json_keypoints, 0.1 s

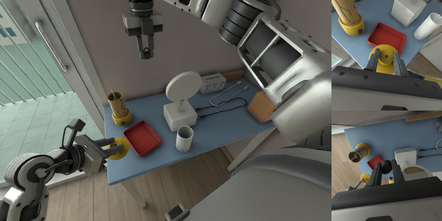R 557 -222 293, 0 0 -100, -11 -99 0, 24. L 386 -7 106, 31 -70 -65, -92 -40 0, 34. Base. Head -30 47. Camera 109 -40 516, 58 -34 -74, -50 -86 0
{"right": {"points": [557.4, -222.9, 413.1, 559.5, -200.3, 293.2, 554.8, -244.5, 293.0]}, "left": {"points": [349.1, 76.8, 183.8, 361.1, -18.0, 106.3, 410.5, 3.8, 106.1]}, "base": [0.0, 0.0, 0.000], "head": [-0.529, 0.827]}

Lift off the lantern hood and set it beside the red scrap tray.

{"right": {"points": [557.3, -222.8, 413.2, 558.1, -212.4, 293.3, 556.0, -232.3, 293.2]}, "left": {"points": [327.3, 85.4, 147.5, 341.6, -7.3, 69.5, 382.1, 9.7, 69.1]}, "base": [-0.1, 0.0, 0.000]}
